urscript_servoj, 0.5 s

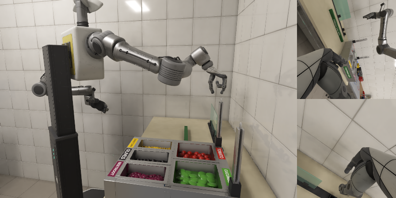R joints 27 66 -25 107 35 -92 80, 622 -533 308, 0 0 -100, 65 -76 -1, 18, tips 15 26 134, 17 74 136, 7 47 81, -11 43 71. L joints -38 28 -33 138 87 -60 33, 100 -16 214, -55 -80 24, -68 59 43, 104, tips 9 10 133, 25 -112 135, 6 -113 135, -11 -113 131. Torso joints 905. Base. Camera -318 -1154 490, 58 79 -21, 81 -59 -1
servoj([0.4642, 1.1541, -0.4337, 1.8666, 0.6134, -1.6023, 1.3896]) # right
rq_move(210) # right
set_thumb([0.015, 0.026, 0.134]) # right
set_index([0.017, 0.074, 0.136]) # right
set_middle([0.007, 0.047, 0.081]) # right
set_ring([-0.011, 0.043, 0.071]) # right
servoj([-0.6676, 0.4888, -0.5795, 2.4125, 1.5128, -1.0438, 0.5773]) # left
rq_move(0) # left
set_thumb([0.009, 0.010, 0.133]) # left
set_index([0.025, -0.112, 0.135]) # left
set_middle([0.006, -0.113, 0.135]) # left
set_ring([-0.011, -0.113, 0.131]) # left
set_torso([0.905])
set_base([0.000, 0.000, 0.0000])

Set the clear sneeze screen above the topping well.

servoj([0.6963, 0.9058, -0.6188, 1.5800, 0.4831, -1.5737, 1.3806]) # right
rq_move(232) # right
set_thumb([0.015, 0.035, 0.133]) # right
set_index([0.017, 0.064, 0.134]) # right
set_middle([0.007, 0.047, 0.079]) # right
servoj([-0.6685, 0.4886, -0.5808, 2.4128, 1.5113, -1.0438, 0.5764]) # left
set_base([0.000, 0.000, 0.0005])
